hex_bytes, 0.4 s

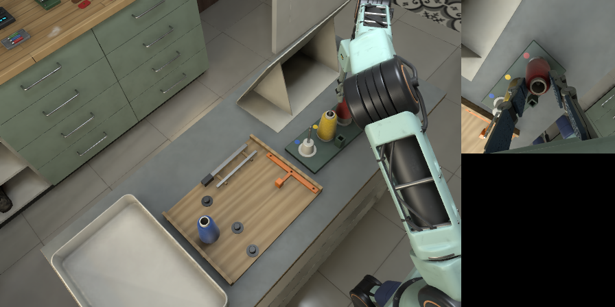R 268 826 706, 0 100 1, 99 0 15, 42. Base. Camera 968, -8 84 53, 100 9 0

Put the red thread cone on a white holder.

7F480A924800800800C2D800800800
